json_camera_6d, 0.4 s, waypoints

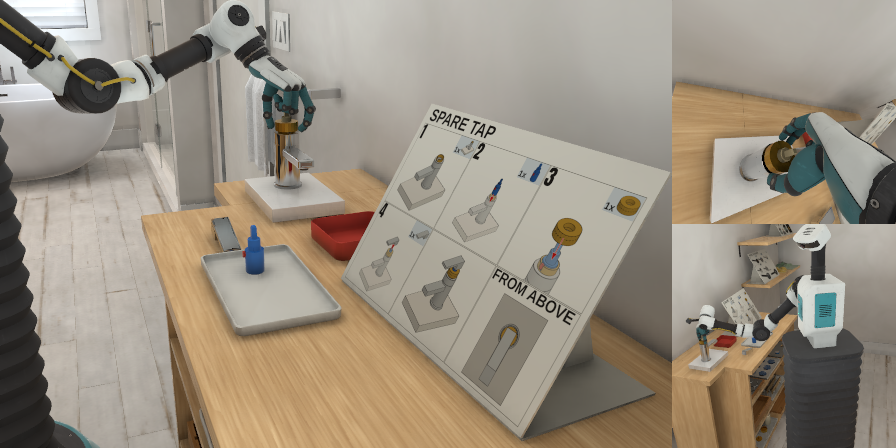R -101 -207 1357, -1 94 35, 97 10 -23, 54, tips 15 12 125, 23 81 125, 6 81 125, -10 40 66, -21 39 59. Base. Camera 1286, 0 -94 -34
{"arm": {"position": [-0.101, -0.207, 1.357], "rotation": [0.252, -0.339, 0.906, 0.968, 0.096, -0.233], "gripper": 0.054, "thumb": [0.015, 0.012, 0.125], "index": [0.023, 0.081, 0.125], "middle": [0.006, 0.081, 0.125], "ring": [-0.010, 0.040, 0.066], "little": [-0.021, 0.039, 0.059]}, "base": [0.000, 0.000, 0.000]}

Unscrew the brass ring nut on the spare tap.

{"arm": {"position": [-0.101, -0.208, 1.358], "rotation": [0.824, -0.192, 0.532, 0.566, 0.287, -0.773], "gripper": 0.043, "thumb": [0.015, 0.017, 0.125], "index": [0.023, 0.076, 0.125], "middle": [0.007, 0.076, 0.125], "ring": [-0.010, 0.040, 0.066], "little": [-0.021, 0.039, 0.059]}, "base": [0.000, 0.000, 0.000]}
